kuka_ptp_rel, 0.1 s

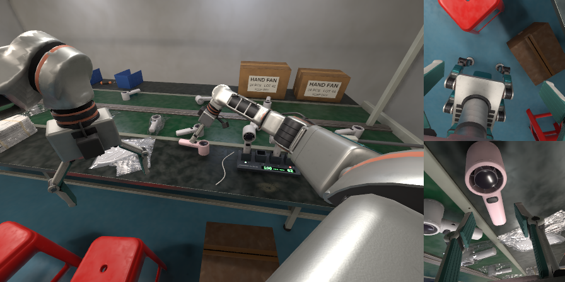R joints 70 39 -53 52 102 -82 -11, 786 -417 97, 40 30 -86, -60 80 0, 65. L joints 104 7 -83 89 -123 122 -139, 495 -22 273, 0 0 -100, 0 -100 0, 144. Torso joints 252. Camera 135 -51 603, 66 -47 -59, -58 -81 0

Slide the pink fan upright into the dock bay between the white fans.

R: PTP_REL {A1 -0.12, A2 -1.45, A3 0.10, A4 -2.35, A5 -0.65, A6 1.09, A7 -1.57}
R: GRIP(55.0)
